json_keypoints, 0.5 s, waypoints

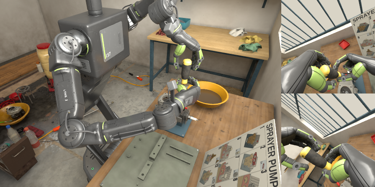R 460 -31 1088, -50 86 -3, 87 50 -1, 17, tips 15 30 124, 23 62 125, 6 63 125, -10 43 56, -22 42 51. L 457 -31 1148, -1 1 -100, -89 -46 0, 47, tips 15 -16 124, 21 -78 125, 4 -78 125, -12 -78 121, -27 -80 109. Base. Camera 604 -639 1476, -40 70 -60, 87 48 -2
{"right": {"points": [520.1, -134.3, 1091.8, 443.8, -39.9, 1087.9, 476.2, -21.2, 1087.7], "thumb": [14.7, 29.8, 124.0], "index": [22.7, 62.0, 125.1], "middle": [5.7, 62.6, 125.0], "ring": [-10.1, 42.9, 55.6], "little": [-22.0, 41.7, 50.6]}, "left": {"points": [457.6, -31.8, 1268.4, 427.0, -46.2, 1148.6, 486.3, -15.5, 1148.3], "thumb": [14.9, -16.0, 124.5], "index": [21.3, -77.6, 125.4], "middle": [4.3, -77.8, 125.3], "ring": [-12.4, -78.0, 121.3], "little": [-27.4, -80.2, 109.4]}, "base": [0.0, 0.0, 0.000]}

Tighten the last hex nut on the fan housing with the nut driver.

{"right": {"points": [520.0, -134.2, 1090.8, 450.0, -36.1, 1086.8, 470.2, -24.5, 1086.6], "thumb": [15.7, 56.9, 113.5], "index": [21.1, 48.5, 120.3], "middle": [6.0, 49.7, 119.4], "ring": [-10.2, 43.2, 55.5], "little": [-21.3, 41.2, 50.9]}, "left": {"points": [458.5, -29.9, 1268.2, 432.8, -41.6, 1148.3, 482.0, -16.1, 1148.1], "thumb": [14.9, -21.0, 124.5], "index": [21.3, -71.5, 125.4], "middle": [4.3, -71.8, 125.3], "ring": [-12.4, -73.0, 121.3], "little": [-27.4, -76.2, 109.4]}, "base": [-0.3, 0.1, 0.000]}
